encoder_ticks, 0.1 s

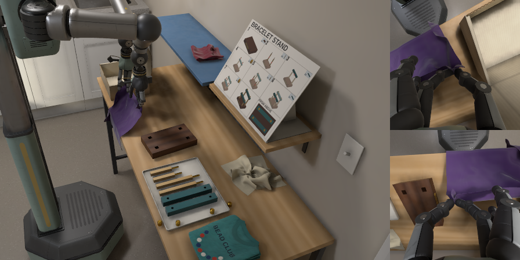R joints 88 19 -122 104 -60 -7 81, 425 -93 158, -5 -1 -100, -3 100 -1, 1, tips 0 -10 144, 23 77 145, 0 8 146, -23 77 145. L joints 90 21 -125 106 -62 -9 54, 424 134 155, -2 10 -99, 50 86 8, 0, tips 0 7 146, 23 -78 145, 0 -11 148, -23 -80 145. Torso joints 930. Base. Camera 81 -1495 1113, 33 72 -61, 92 -39 3
3051,2269,662,3232,1367,1972,2970,1,0,-10,144,23,77,145,0,8,146,-23,77,145,3068,2281,623,3257,1345,1941,2661,0,0,7,146,23,-78,145,0,-11,148,-23,-80,145,930,0,0,2048

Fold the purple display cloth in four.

3054,2277,666,3264,1355,1983,2991,0,0,4,138,23,77,145,0,-15,134,-23,77,145,3073,2287,624,3286,1336,1962,2679,0,0,-6,139,23,-78,145,0,10,139,-23,-79,145,937,0,0,2048
